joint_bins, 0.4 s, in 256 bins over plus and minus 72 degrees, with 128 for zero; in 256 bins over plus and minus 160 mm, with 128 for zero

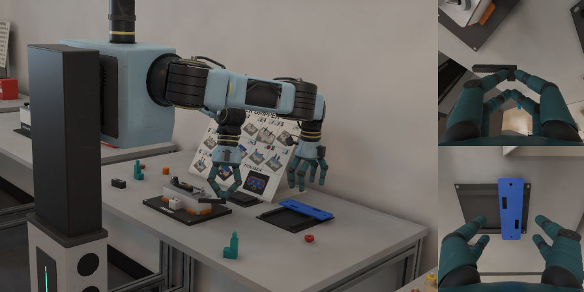R joints 81 24 -97 59 -92 76 -145, 589 -175 923, 0 0 -100, 100 1 0, 77, tips 18 -47 131, 19 47 131, -19 47 131, -19 -47 131. L joints 77 5 -99 94 -91 71 46, 310 -106 925, -22 -17 -96, 74 -67 -5, 5, tips 19 11 129, 19 -10 130, -19 -5 128, -19 5 128. Torso joints 770. Base. Camera -663 -1141 1422, 66 71 -25, 74 -67 4

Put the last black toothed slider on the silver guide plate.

128 128 128 128 128 128 128 177 128 128 128 128 128 128 128 128 128 128 128 128 132 141 132 121 148 159 64 0 128 128 129 128 127 129 128 127 129 128 128 129 128 128 128 128
